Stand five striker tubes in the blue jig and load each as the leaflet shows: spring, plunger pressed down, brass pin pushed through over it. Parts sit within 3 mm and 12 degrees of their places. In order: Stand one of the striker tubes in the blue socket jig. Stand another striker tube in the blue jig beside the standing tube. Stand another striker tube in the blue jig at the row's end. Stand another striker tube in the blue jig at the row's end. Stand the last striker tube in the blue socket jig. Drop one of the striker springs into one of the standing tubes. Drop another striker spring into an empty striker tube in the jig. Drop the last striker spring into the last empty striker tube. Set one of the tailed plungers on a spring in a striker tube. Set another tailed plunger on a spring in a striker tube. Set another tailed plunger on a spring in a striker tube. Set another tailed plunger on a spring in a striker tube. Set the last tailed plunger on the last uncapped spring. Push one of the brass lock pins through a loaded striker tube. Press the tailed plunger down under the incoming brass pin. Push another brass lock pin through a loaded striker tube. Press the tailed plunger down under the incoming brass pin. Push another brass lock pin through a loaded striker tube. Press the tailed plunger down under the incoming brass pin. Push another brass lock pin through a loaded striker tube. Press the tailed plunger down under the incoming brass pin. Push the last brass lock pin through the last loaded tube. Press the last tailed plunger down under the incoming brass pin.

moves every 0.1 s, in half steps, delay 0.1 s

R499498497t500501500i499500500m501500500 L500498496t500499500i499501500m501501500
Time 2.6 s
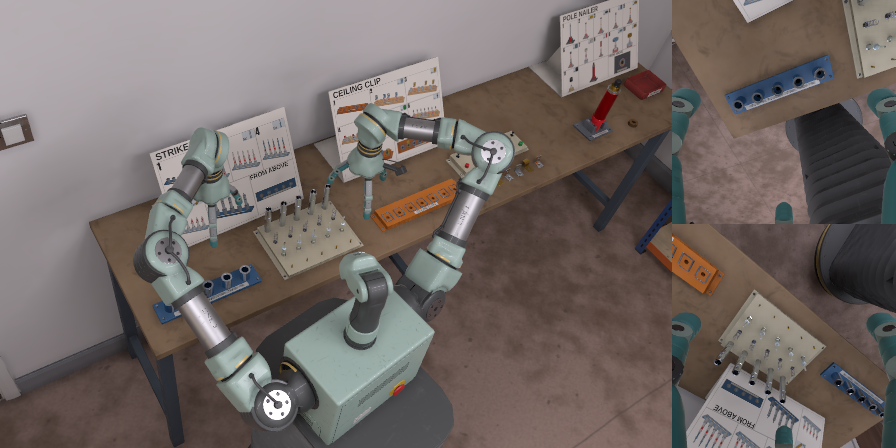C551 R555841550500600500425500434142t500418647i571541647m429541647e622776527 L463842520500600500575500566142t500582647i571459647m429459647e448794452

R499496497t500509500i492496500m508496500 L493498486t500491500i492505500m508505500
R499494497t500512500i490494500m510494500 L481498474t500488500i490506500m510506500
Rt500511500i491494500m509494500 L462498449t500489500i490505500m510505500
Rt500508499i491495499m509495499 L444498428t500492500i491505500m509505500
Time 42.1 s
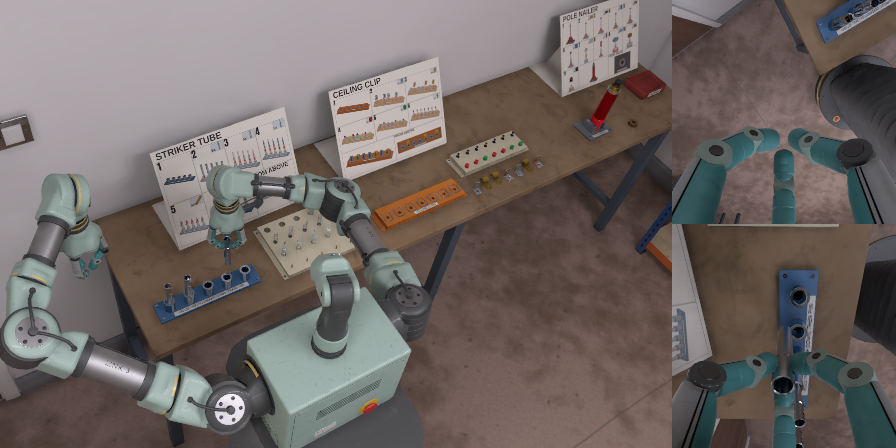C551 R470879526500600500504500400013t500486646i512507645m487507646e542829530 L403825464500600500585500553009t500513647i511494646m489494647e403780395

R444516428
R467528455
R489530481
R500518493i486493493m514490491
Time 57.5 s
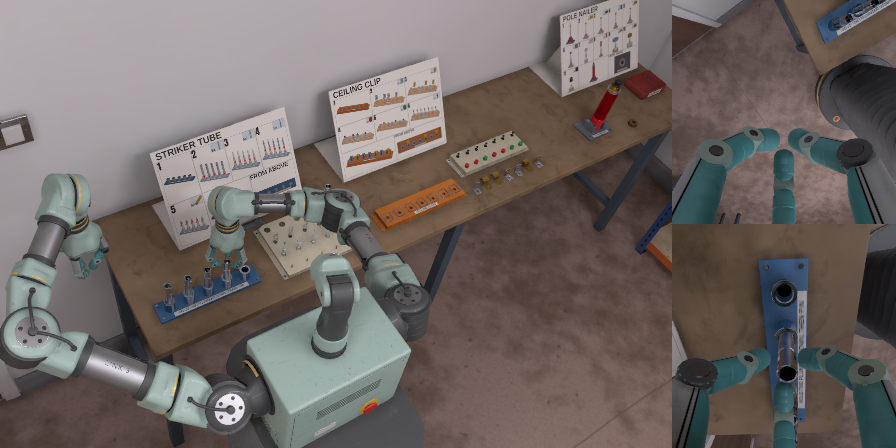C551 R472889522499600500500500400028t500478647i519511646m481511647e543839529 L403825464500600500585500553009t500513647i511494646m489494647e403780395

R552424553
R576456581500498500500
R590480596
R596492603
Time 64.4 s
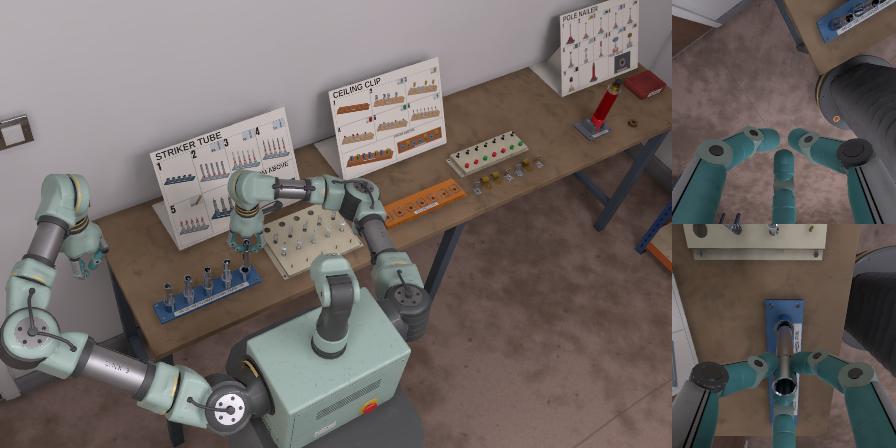C551 R484883529500600500504500400012t500487646i513507646m487507647e554833533 L403825464500600500585500553009t500513647i511494646m489494647e403780395

hold
hold
hold
hold
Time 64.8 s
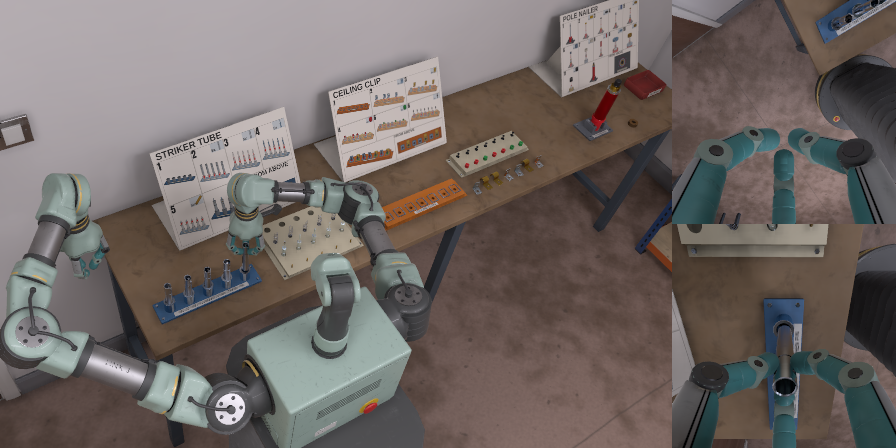C551 R484885529500600500504500400013t500487646i513507646m488507647e554835533 L404825464500600500585500553009t500513647i511494646m489494647e403780395

hold
hold
R504498500
hold
R504498500
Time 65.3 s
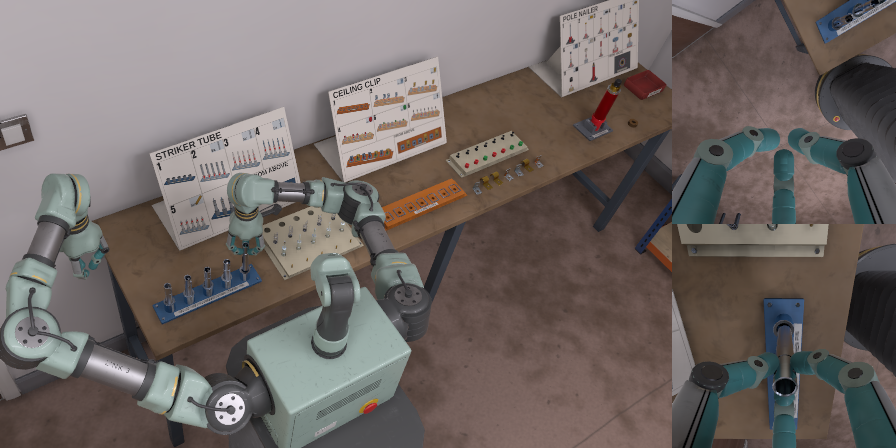C551 R484885529500600500504500400013t500487646i513507646m488507647e554835533 L404825464500600500585500553009t500513647i511494646m489494647e403780395

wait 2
R502498501499502502500
R502500501499504502500
R503502499
R503504499500504500500
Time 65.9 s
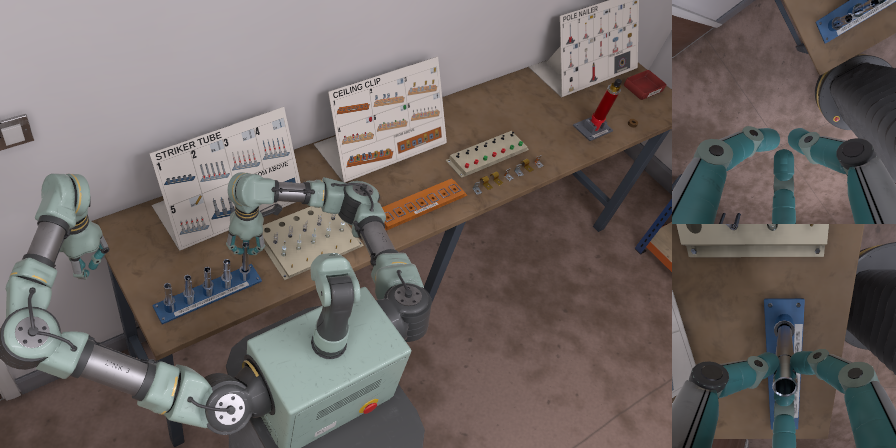C551 R484885529500600500503500400013t500487646i513507646m488507647e554835533 L404825464500600500585500553009t500513647i511494646m489494647e403780395

R503506499500504500500
R503508499502504501500
R504516498502504501500i483493490m517489489
R504524498e497530493
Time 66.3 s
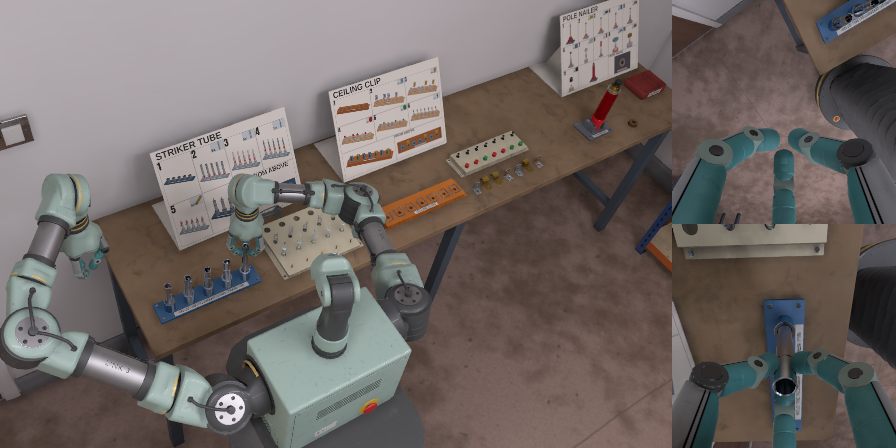C551 R484886529499600500501500400013t500487646i513507646m488507647e554836533 L404825464500600500585500553009t500513647i511494646m489494647e403780395

R503532499
R503534499
R503530499
R503522499
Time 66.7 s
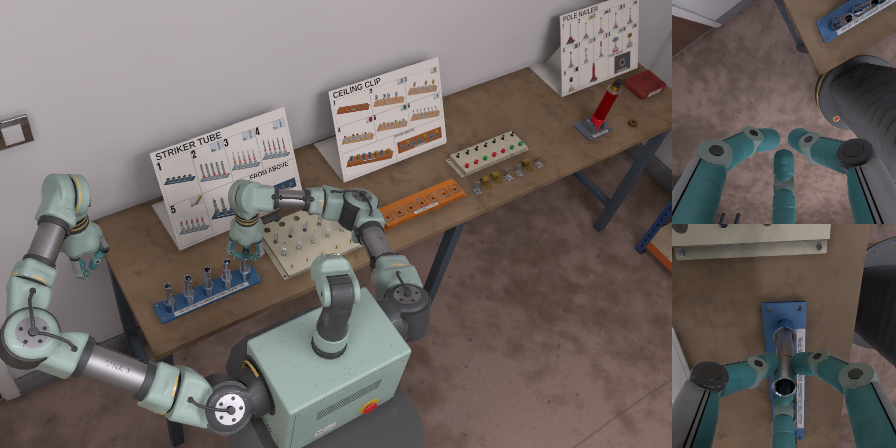C551 R484892529499600500500500400012t500487646i512508646m487506647e555841532 L404825464500600500585500553009t500513647i511494646m489494647e403780395

R503512499i484492491m518491489
hold
hold
hold
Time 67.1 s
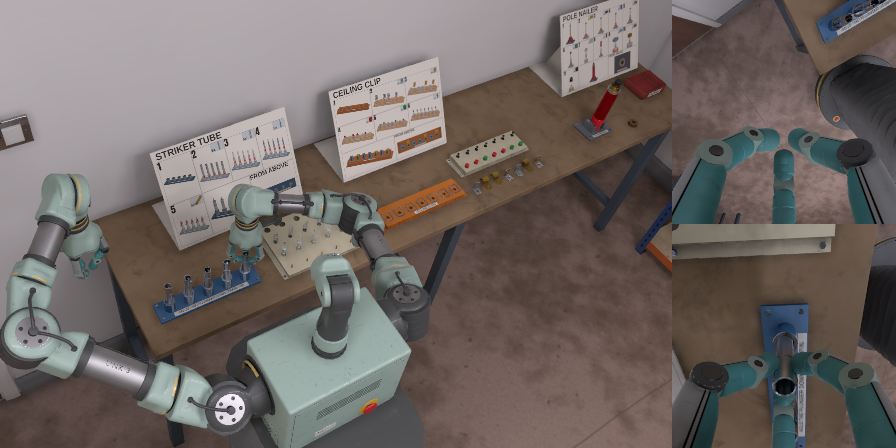C551 R484895529499600500500500400012t500487646i512508646m487507647e555844531 L404825464500600500585500553009t500513647i511494646m489494647e403780395

R504498498t500506497i492496496m509495495
Rt500499500i499500500m500499500
Rt500498500i501501500m499501500
R503498499t500498500i502501500m498501500
Rt500497500i503502500m497502500
Rt500495500i505503500m495503500
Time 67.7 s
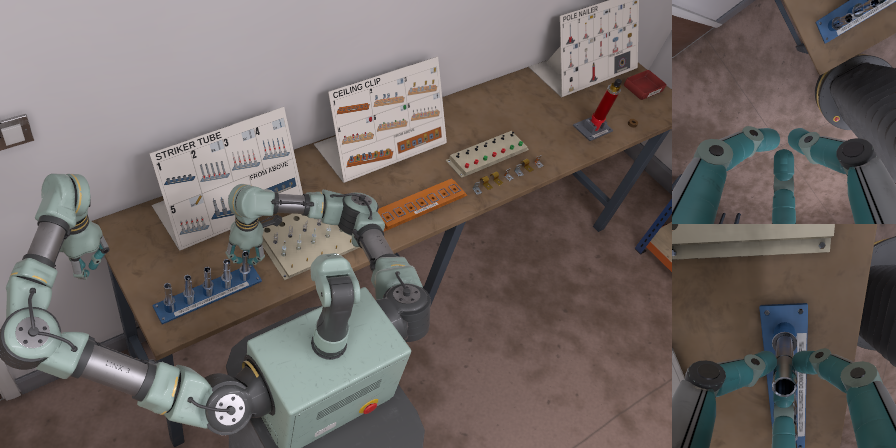C551 R484895529499600500500500400018t500484646i514509646m485508647e555844531 L404825464500600500585500553009t500513647i511494646m489494647e403780395

Rt500495500i504502500
hold
hold
Rm500500499
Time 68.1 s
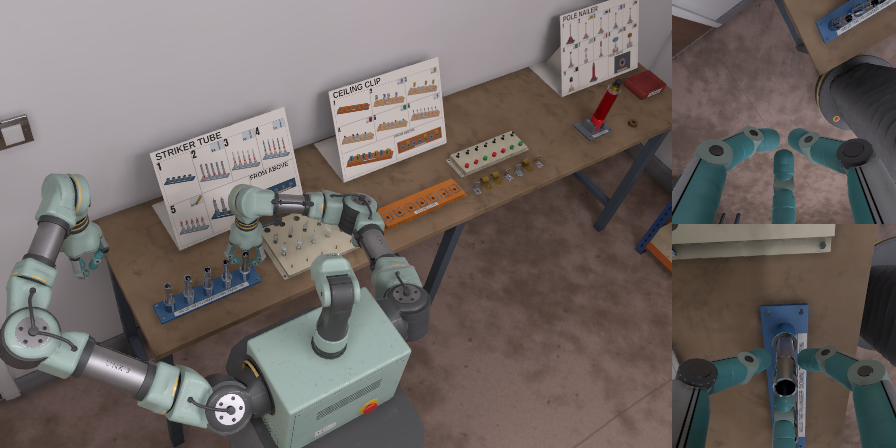C551 R484896529499600500500500400028t500479646i518511646m481511647e555844531 L404825464500600500585500553009t500513647i511494646m489494647e403780395

R503486499
R503470499
R504442500
R504414500
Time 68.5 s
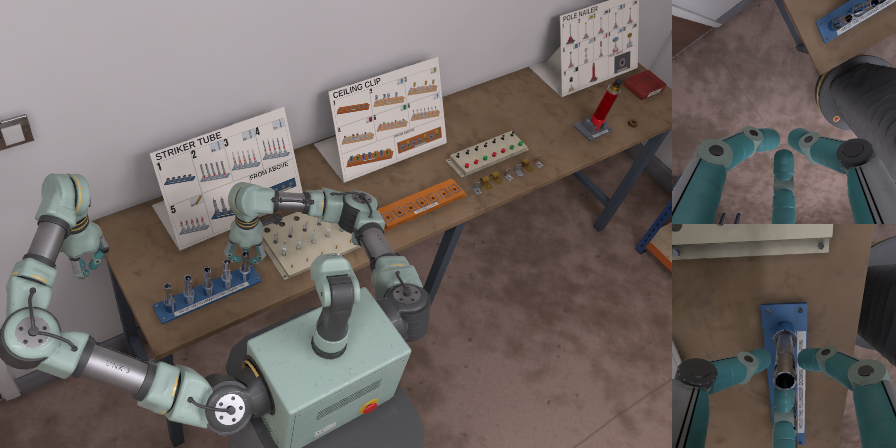C551 R484893529499600500500500400027t500479646i519511646m481511646e555842532 L404825464500600500585500553009t500513647i511494646m489494647e403780395

R516414520500498500500
R535442549500494500500
R555484581498492499500
R566520597e547530504
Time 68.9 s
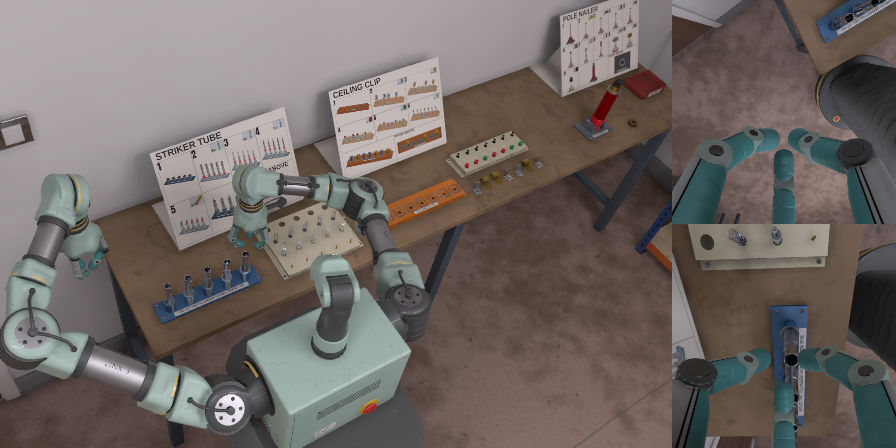C551 R487880534499600500502500400028t500479646i519511646m481511646e557832534 L403825464500600500585500553009t500513647i511494646m489494647e403780395

R570540602e543546499
R569552600
R560558587
R547566567
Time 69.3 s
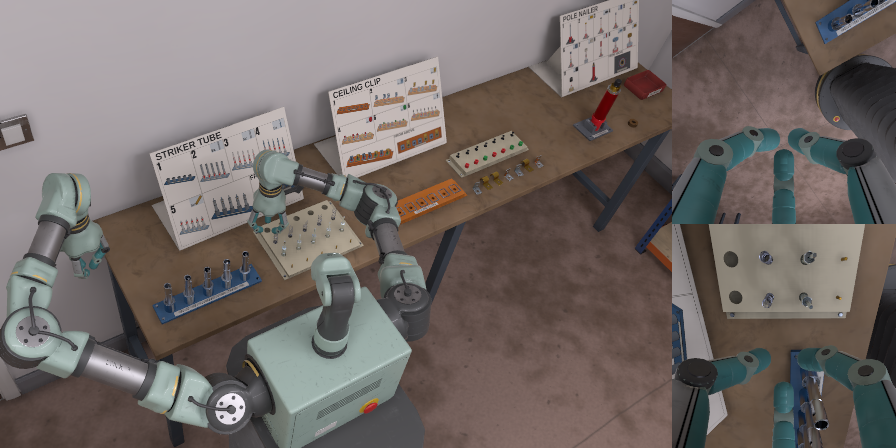C551 R499888553500600499503499400028t500479646i519511646m481511646e566838535 L404825465500600500585500553009t500513647i511494646m489494647e403780395

R532570542
R517570521503500499500
R507564507
R502554501
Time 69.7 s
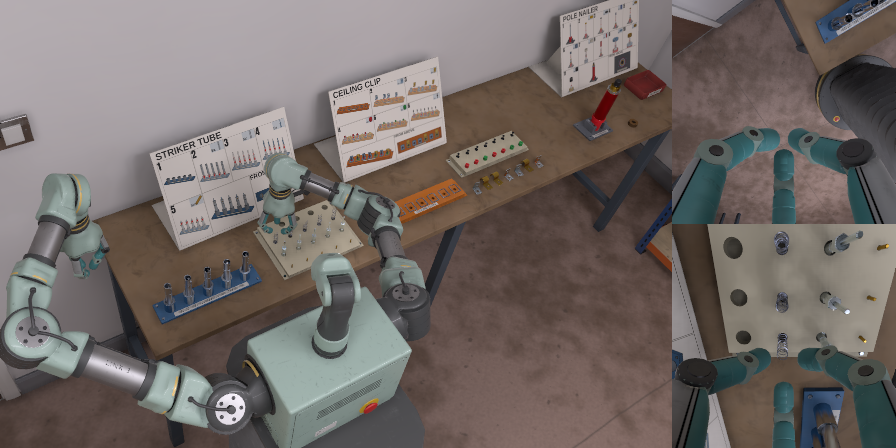C551 R504900560500600499504499400028t500479646i519511646m481511646e569847533 L404825464500600500585500553009t500513647i511494646m489494647e403780395

R501538498
R501520498
hold
hold
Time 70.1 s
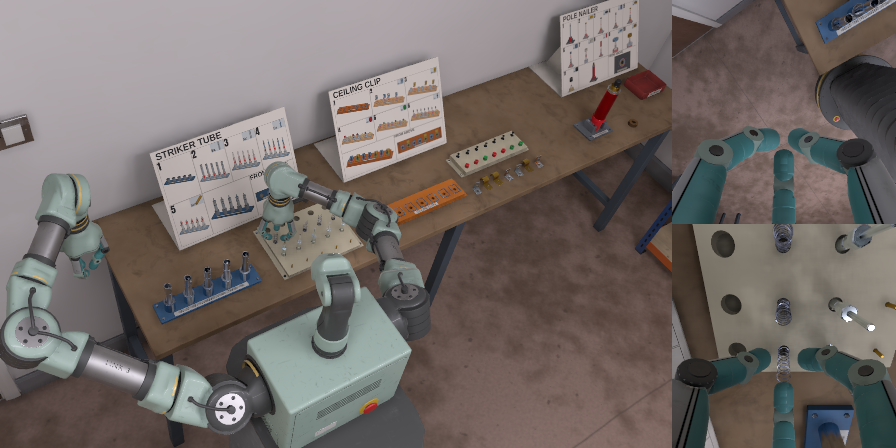C551 R504907560500600500504500400028t500479646i519511646m481511646e568852531 L404825464500600500585500553009t500513647i511494646m489494647e403780395

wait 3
Rt500504500i497498500m504498500
hold
Rt500504500i497498500
Rt500504500i496498500m504498500
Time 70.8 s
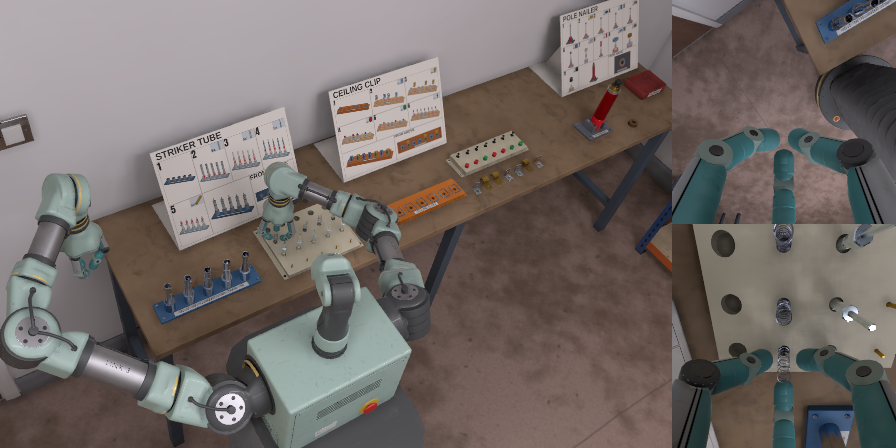C551 R504907560500600500504500400022t500481646i517510646m483509646e568852531 L404825464500600500585500553009t500513647i511494646m489494647e403780395

Rt500504500i496498500m504498500
Rt500504500i496498500m504498500
Rt500504500i496497500m504498500
Rt500504500i496497500m504498500
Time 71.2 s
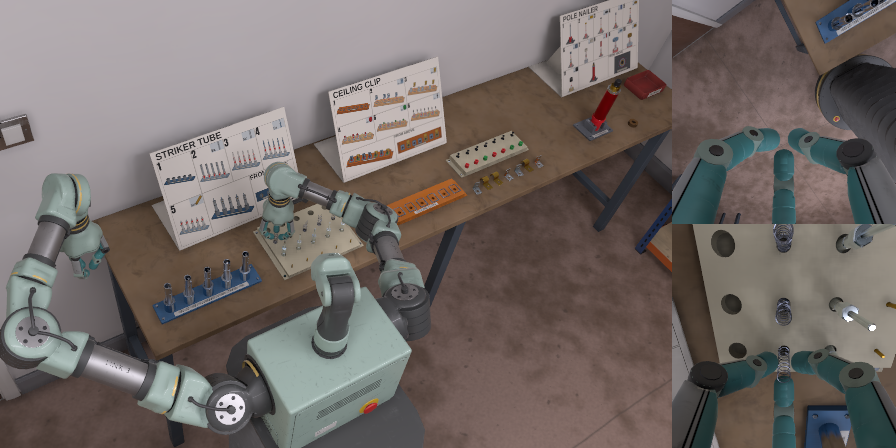C551 R504907560500600500504500400013t500486646i513508646m487507646e568852531 L404825464500600500585500553009t500513647i511494646m489494647e403780395

Rt500504500i496497500m504498500
Rt500502499i497498498m503498498
Rt500506496i491495494m509495494
Rt500511493i485491490m514492490
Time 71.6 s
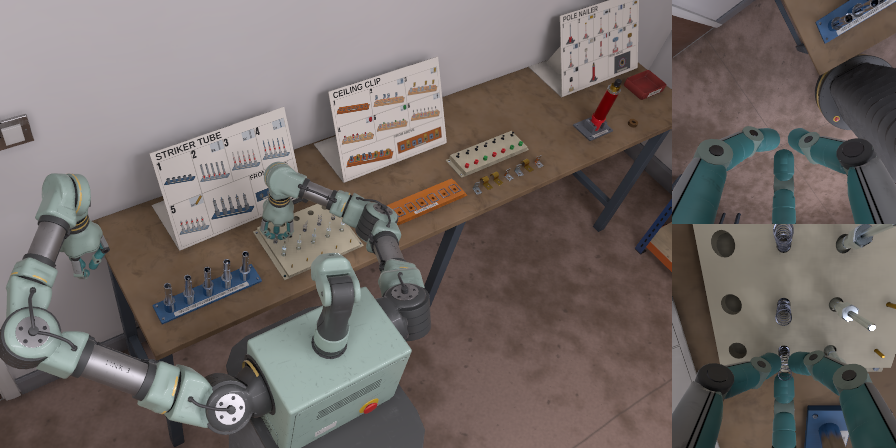C551 R504907560500600500504500400008t500488647i511506647m490506647e568852531 L404825464500600500585500553009t500513647i511494646m489494647e403780395

R504486498t500512493i484491490m515491490
R503468499
R503442499
R501416498m514492491
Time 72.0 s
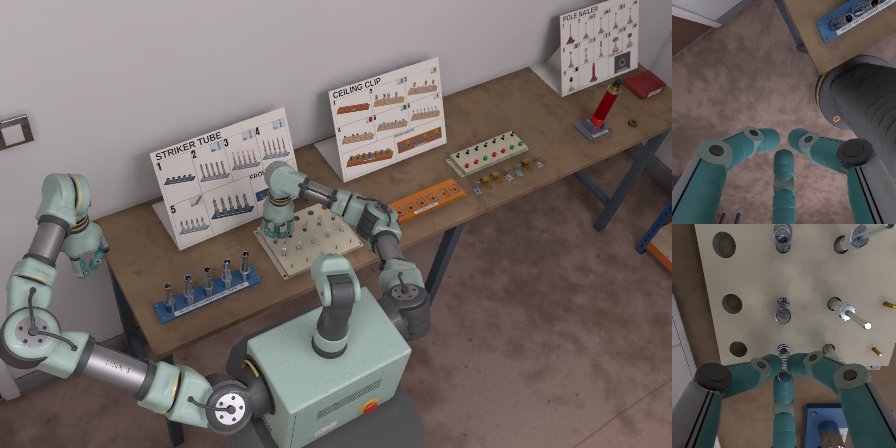C551 R504905560500600500504500400006t500490646i510506646m491505645e569851531 L404825464500600500585500553009t500513647i511494646m489494647e403780395

R496398488
R484392470
R468402443
R451420418
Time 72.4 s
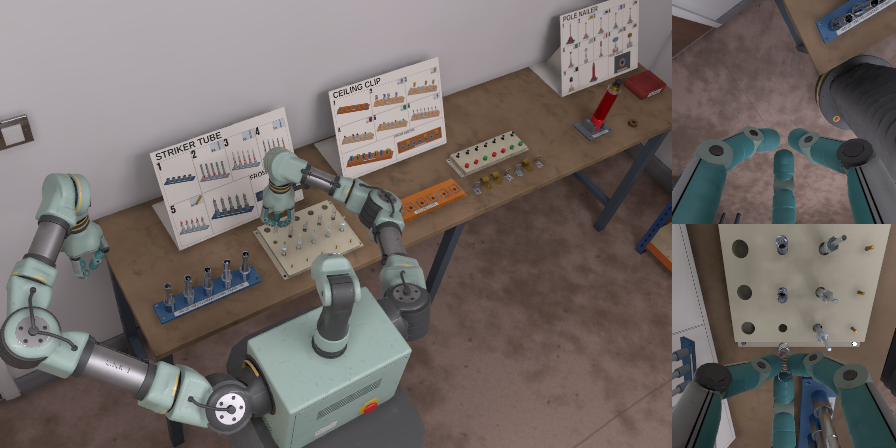C551 R503889559500600500503500400006t500490646i510506646m491505645e569840535 L404825464500600500585500553009t500513647i511494646m489494647e403780395

R438438400
R430450395
R419462397e419472488
R407476404e402482479
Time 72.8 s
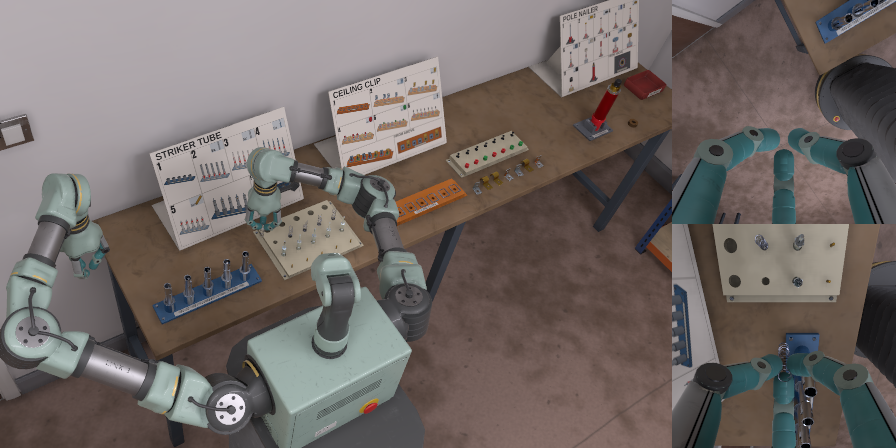C551 R492877543500600501504501400006t500490646i510506646m491505645e562831535 L404825464500600500585500553009t500513647i511494646m489494647e403780395

R400488409e391492470
R394494414
R392498416
R391498418
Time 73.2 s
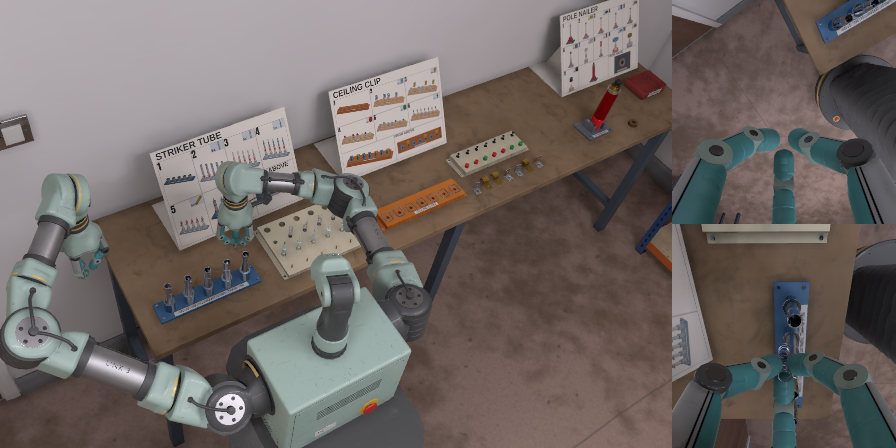C551 R475875527500600500504500400006t500490646i510506646m491505645e544827531 L403825464500600500585500553009t500513647i511494646m489494647e403780395

R390498419
R390498419
R395498420
R401498424
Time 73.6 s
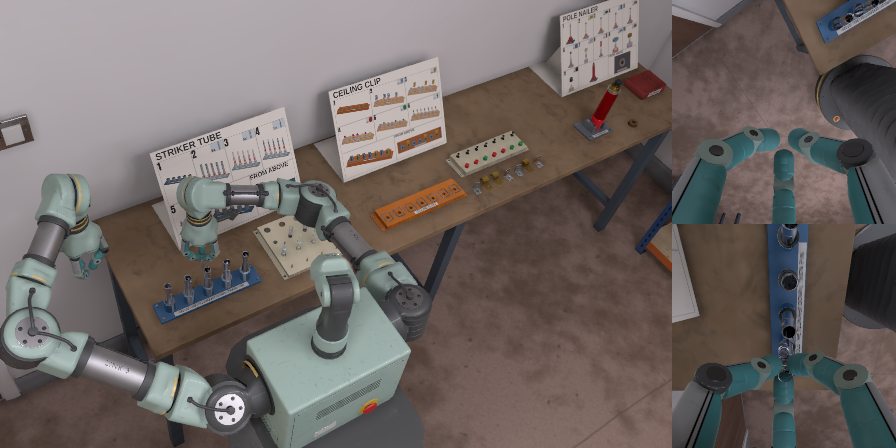C551 R455875512501600500503500400006t500490646i510506646m491505645e524826520 L403825464500600500585500553009t500513647i511494646m489494647e403780395

R419502438
R441508455
R467510474i485491490m514493492
R489506488
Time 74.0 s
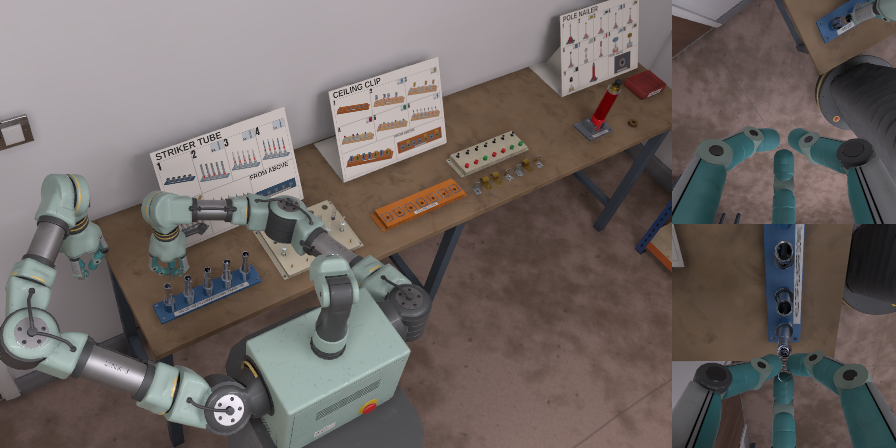C551 R439876500501600500504500400006t500490646i510506646m491505645e509825506 L403825464500600500585500553009t500513647i511494646m489494647e403780395

hold
hold
hold
hold
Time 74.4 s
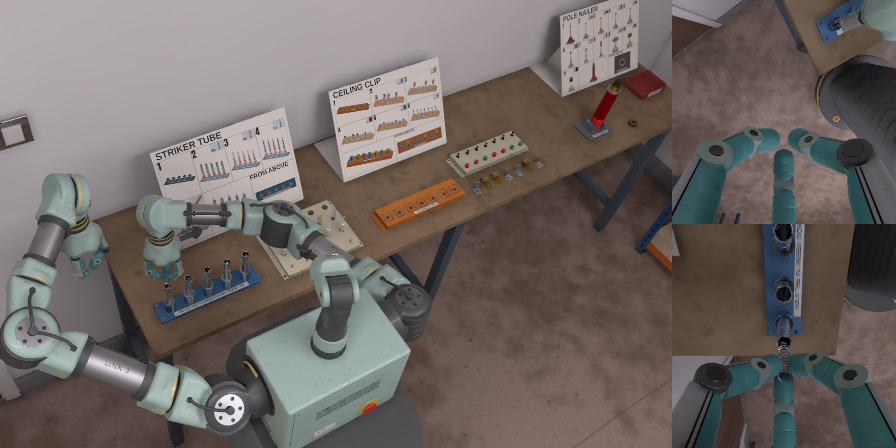C551 R437877499500600500504500400006t500490646i510506646m491505646e507826504 L404825464500600500585500553009t500513647i511494646m489494647e403780395

R504498498
R504500500
R506504502
R506506502
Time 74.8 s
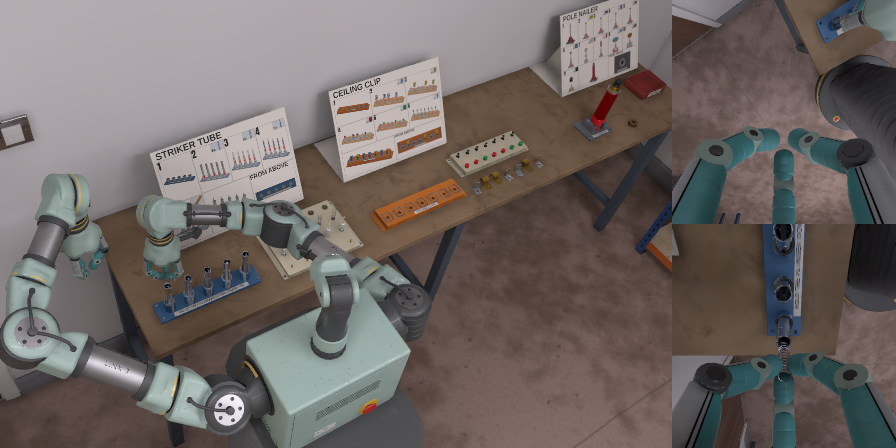C551 R437877499500600500504500400006t500490646i510506646m491505646e507826504 L403825464500600500585500553009t500513647i511494646m489494647e403780395

R506506499
R504508498
R504514498
R504522498
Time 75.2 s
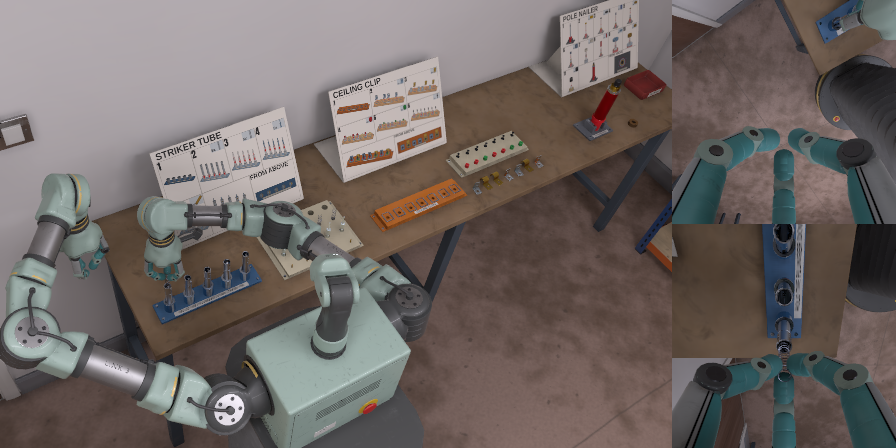C551 R437879499500600500503500400006t500490646i510506646m491505646e507827505 L404825464500600500585500553009t500513647i511494646m489494647e403780395

R504530498
R503534499
R503530499
R503522499
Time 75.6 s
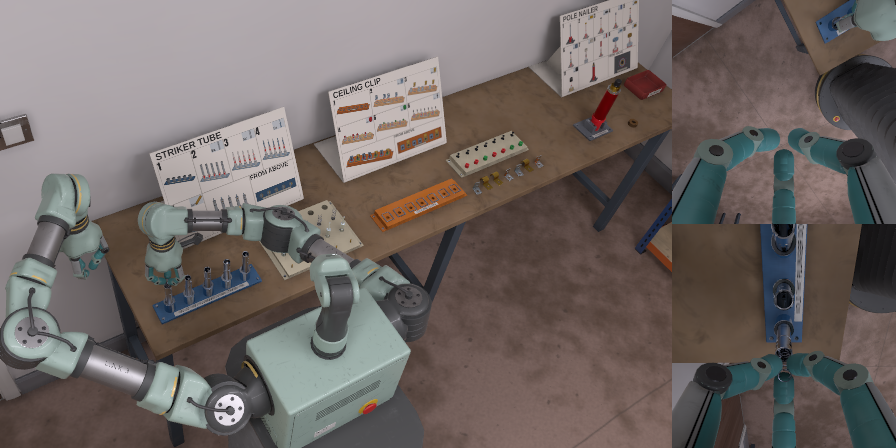C551 R437884499500600500504500400006t500490646i510506646m491505646e507831504 L404825464500600500585500553009t500513647i511494646m489494647e403780395

hold
hold
hold
Rt500508496i488493493m511495494
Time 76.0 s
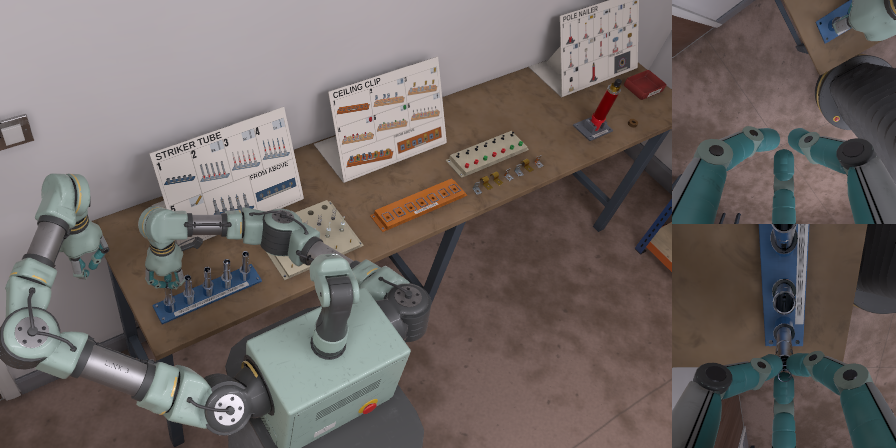C551 R437887499500600500504500400006t500490646i510506646m491505646e507833504 L404825464500600500585500553009t500513647i511494646m489494647e403780395

Rt500503499i496497498m504498498
Rt500499500i501500500m499500500
Rt500498500i502501500m498501500
Rt500497500i502502500m497502500
Rt500496500i503502500m497502500
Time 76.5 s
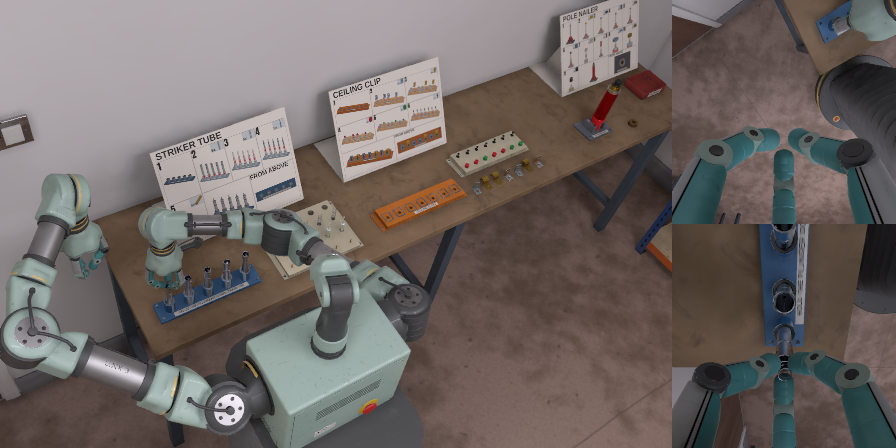C551 R437887499500600500504500400009t500488646i511506646m489506646e507833504 L404825464500600500585500553009t500513647i511494646m489494647e403780395

Rt500495500i504502500m496502500
Rm496502500
Ri502501500
Rt500499500
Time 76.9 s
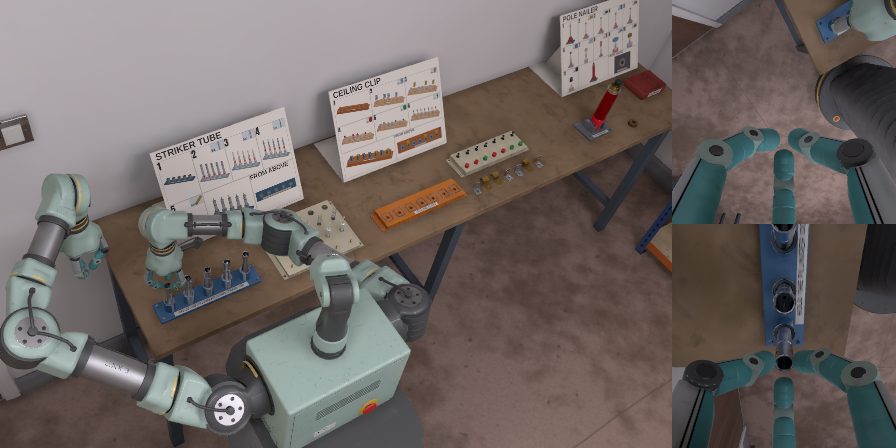C551 R437887499500600500504500400019t500483646i515509646m485508646e507833504 L404825464500600500585500553009t500513647i511494646m489494647e403780395

R504494498m499501501
R504480498
R506462502
R521442516
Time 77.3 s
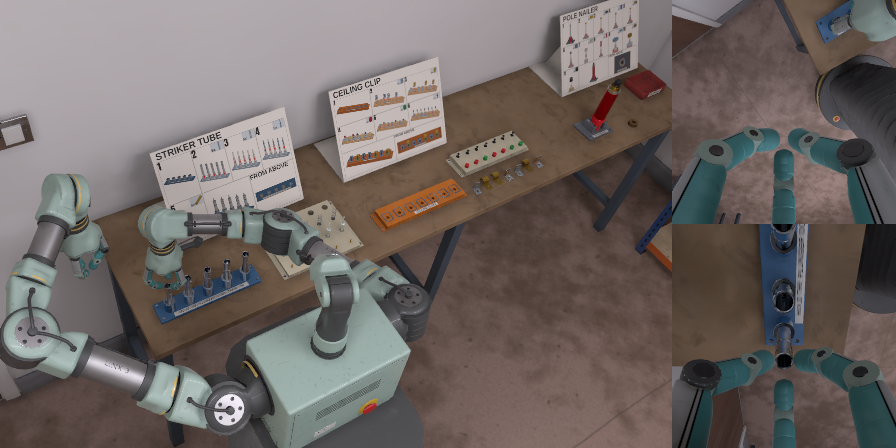C551 R437886499500600500503500400022t500482646i516509646m483510647e507832504 L403825464500600500585500553009t500513647i511494646m489494647e403780395

R541434532
R568450554
R587478571e574502570
R600498581e587518571
